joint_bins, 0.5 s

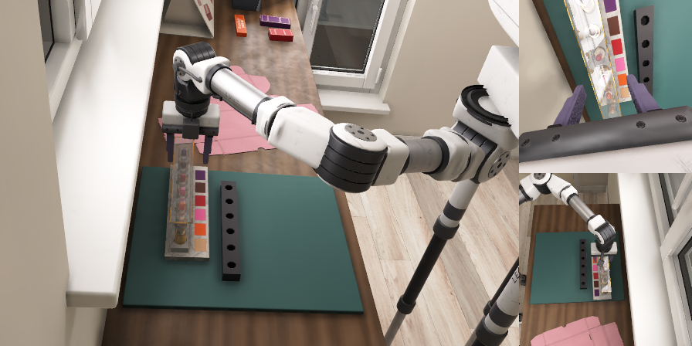R joints -35 105 93 88 75 87 36, 791 -99 976, 0 0 -100, -100 -2 0, 62. Torso joints 636. Base. Camera 803 848 1723, -14 -76 -63, -99 7 13

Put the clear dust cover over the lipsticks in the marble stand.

106 142 110 172 114 132 103 144 128 128 128 128
